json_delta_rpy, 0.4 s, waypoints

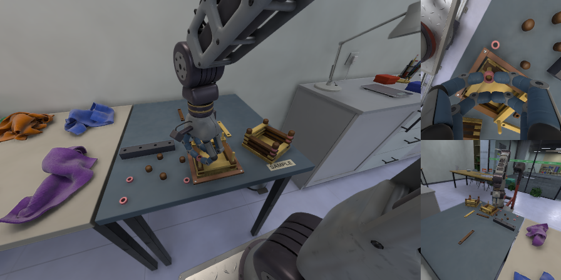R 621 78 69, 0 0 -100, 86 51 0, 14, tips 18 -18 131, 18 12 130, -18 7 129, -18 -6 129. Base. Head -20 39. Camera 330 161 375, 73 -27 -63, -34 -94 0

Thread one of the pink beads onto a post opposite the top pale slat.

{"arm": {"position": {"x": 0.0, "y": 0.0, "z": -6.0}, "grip": 0.00, "thumb": {"thumb_x": 0.0, "thumb_y": 4.2, "thumb_z": -2.5}, "index": {"index_x": 0.0, "index_y": -7.1, "index_z": -3.2}, "middle": {"middle_x": 0.0, "middle_y": -1.4, "middle_z": -1.3}, "ring": {"ring_x": 0.0, "ring_y": 2.2, "ring_z": -1.0}}, "base": {"forward": -0.1, "left": -0.3, "turn_left": 0.0}}
